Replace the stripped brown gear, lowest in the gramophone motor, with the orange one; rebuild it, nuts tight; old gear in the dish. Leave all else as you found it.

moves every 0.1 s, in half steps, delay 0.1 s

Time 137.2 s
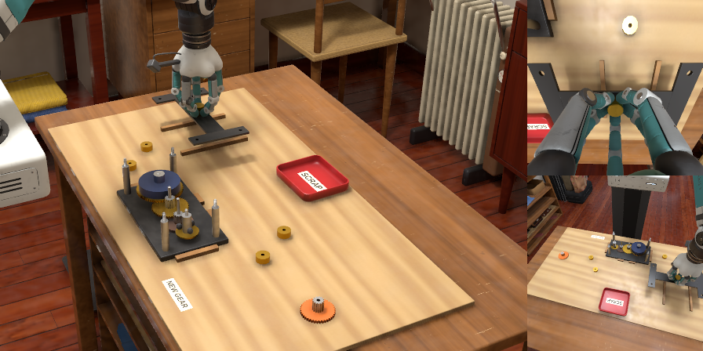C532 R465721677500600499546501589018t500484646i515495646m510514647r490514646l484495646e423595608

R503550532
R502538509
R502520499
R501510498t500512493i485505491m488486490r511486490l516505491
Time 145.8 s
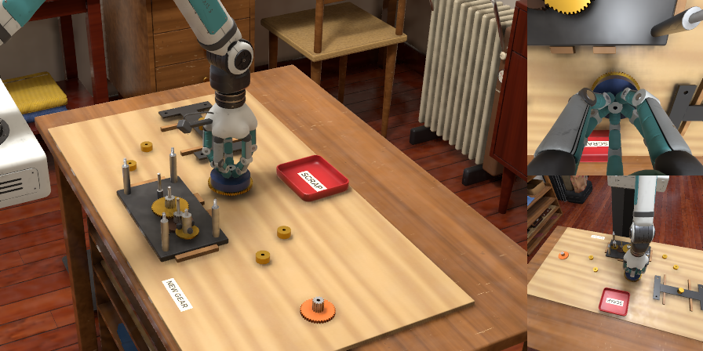C532 R483731629500600499546501589015t500485646i515495646m509512646r490512647l486496647e437586588

R499506498t500506497i492504495m495493495r506492495l509502495
Rt500499500i501500500m500501500r499500500l499500500
hold
Rt500499500m500500499r500500499
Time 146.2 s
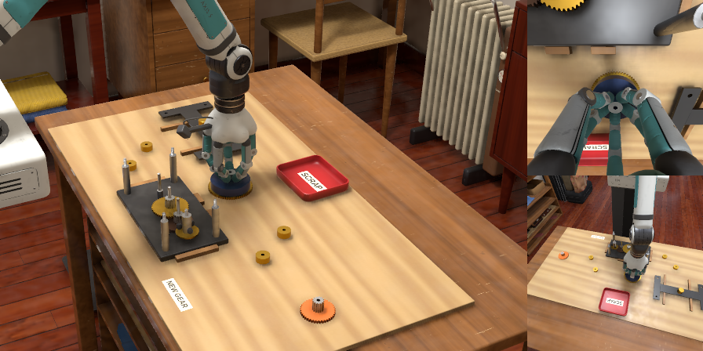C532 R483732629500600500546500589018t500483646i516494647m510514647r490514648l484496647e438587589

R499500498i500500499m500500499r500500499l500500499
Rt500497499i502499499m501502499r499502499l498499499
Rt500493499i507498499m504505499r496506499l492497499
Rt500490500i510497500m506507500r494509499l489495499
Rt500494501i507498501m504505501r496507500l492497500
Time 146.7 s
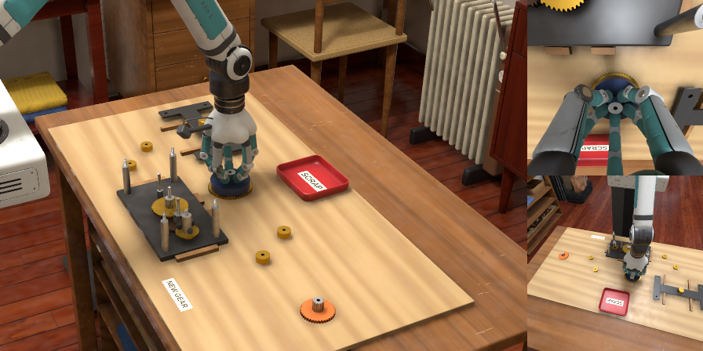C532 R483733629500600500546500589027t500478646i520493646m512517645r487517646l480494646e438587589

Ri503499501r498503501l497499501
Rl500500501
hold
Rr501499500
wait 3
R499484498
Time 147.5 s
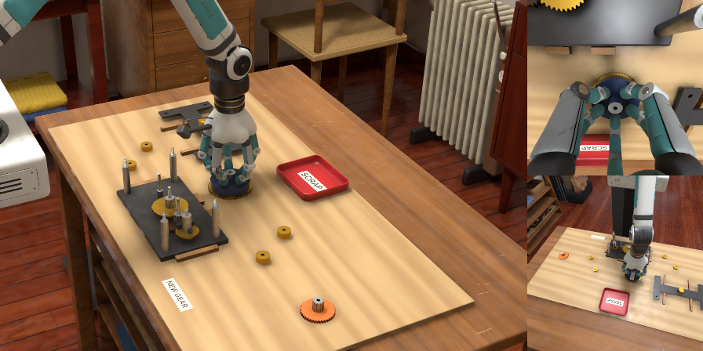C532 R483733629500600500546500589036t500474647i525492647m515521646r485521647l475492647e438587589

R499468498t500502500i498501500m499499500r501498500l502501500
R499456498t500503498i496502498m498497498r503496498l504501498
R494452492t500510496i487505494m492489494r508488494l514504494
R479452477t500501500i499500500m500499500r501499500l501500500
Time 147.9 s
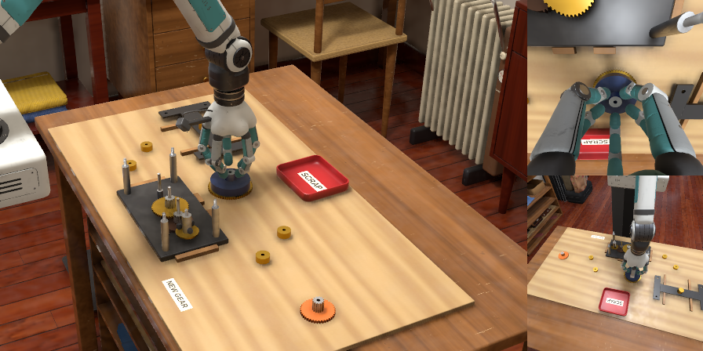C532 R483727629500600500546500589033t500475646i523492647m514520646r486519647l477493647e436584588

R464456460t500505498i492502497m496494497r505494497l508503497
R449462446t500496502i505498503m503504503r496505503l494498503
R438470434i504499502r497504502
R433478429
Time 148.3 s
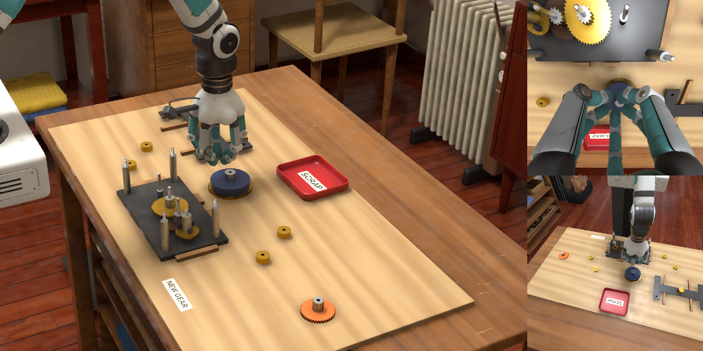C532 R476718622500600500546500589021t500480644i517494644m511515644r490514644l483495644e430574581

R433484429
R436492434
R440498439
R456502452
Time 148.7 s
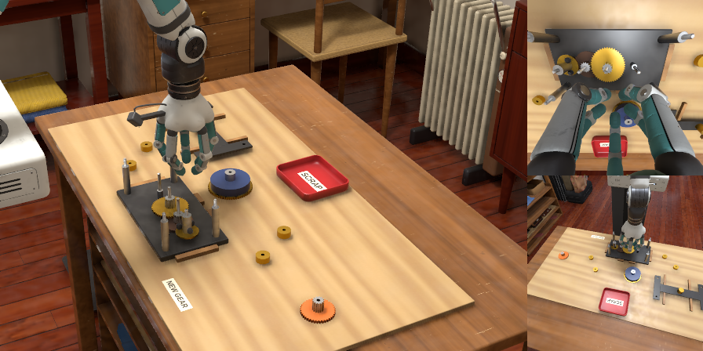C532 R462715607501600500546500589030t500477646i522493646m513518646r487518646l478493646e422564574

R473504469
R487502486
hold
hold
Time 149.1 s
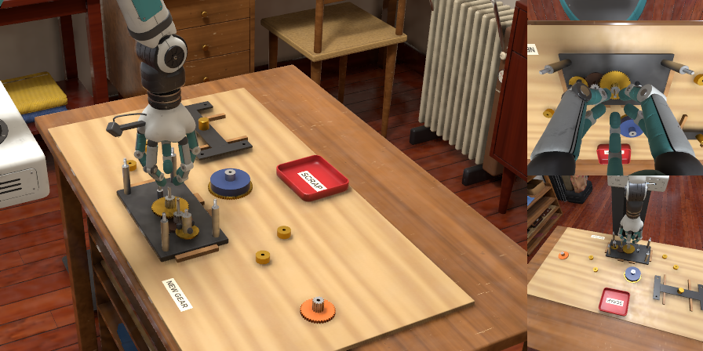C532 R455716600500600500546500589030t500476646i522493646m513518646r487518646l478493646e420562571

hold
R501512496
R501526496
R499536498
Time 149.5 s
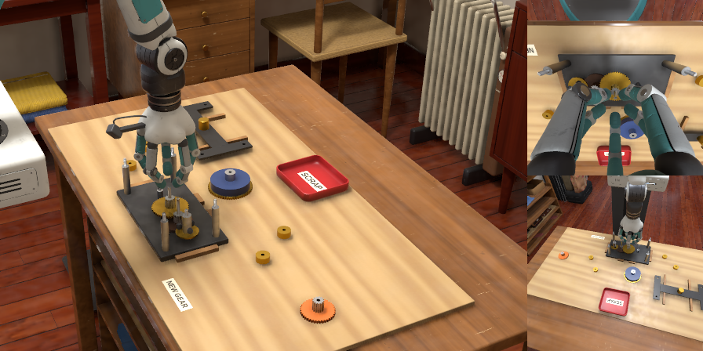C532 R455718600500600500546500589030t500476646i522493646m513518646r487518646l478493646e420563572

R499542498
R499544498
R499540498
R499528498
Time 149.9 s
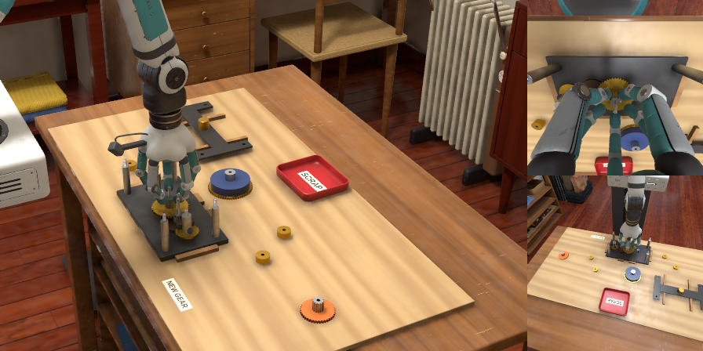C532 R455727600500600499546500589030t500476646i522493646m513518646r486519646l478493646e426568577

R501516498
R499506498
hold
hold
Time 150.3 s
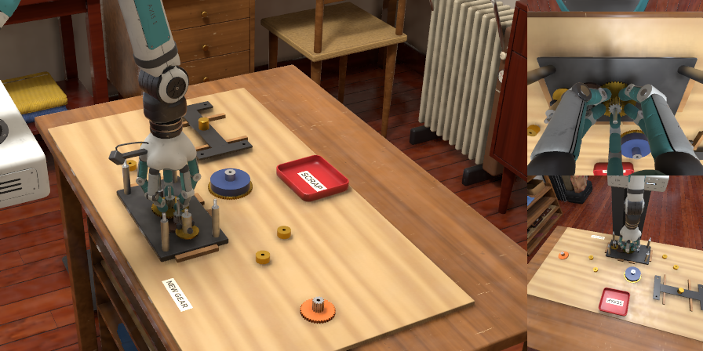C532 R455730600500600500546500589030t500476646i522493646m513518646r486519646l478493646e429572579

Rt500501500i499500500m500499500r501499500l501501500
Rt500504500i496501500m498497500r503496500l504502500
R501500498
Rt500504500i496502500m497497500r503496500l505501500
Rt500504500i495502500m497497500r503496500l505501500
